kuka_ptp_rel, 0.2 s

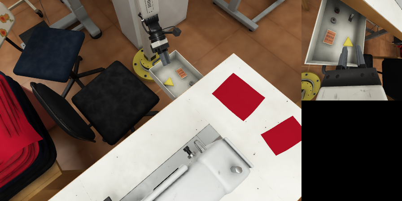R joints 43 74 123 -24 -69 128, 434 -205 94, 78 -21 -59, 20 -80 56, 22. Camera 750 -478 751, -31 16 -94, 62 78 -8

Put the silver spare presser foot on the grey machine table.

PTP_REL {A1 -3.85, A2 2.67, A3 -7.05, A4 1.23, A5 2.20, A6 17.00}
